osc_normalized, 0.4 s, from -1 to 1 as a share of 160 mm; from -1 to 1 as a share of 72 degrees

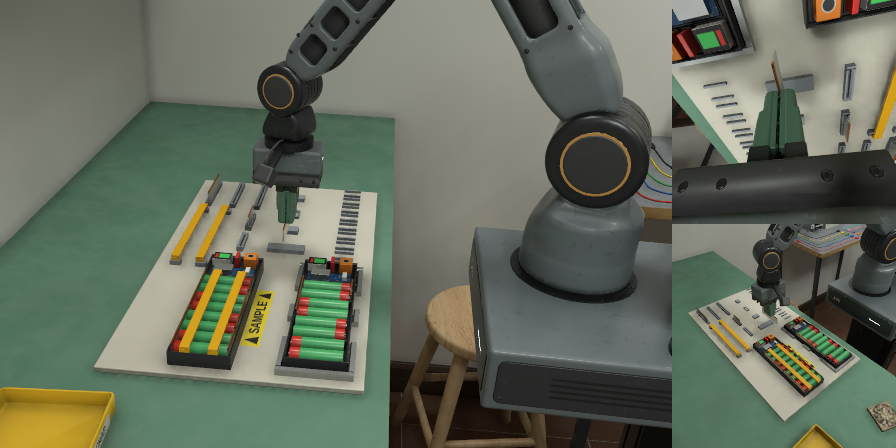R 453 -111 85, 0 2 -100, 100 4 0, 0. Base. Camera 291 849 559, 8 -89 -45, -99 -11 5

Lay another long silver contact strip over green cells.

[-0.303, 0.481, -0.001, 0.010, 0.001, 0.000, 1.00, 0.000, 0.000, 0.000]
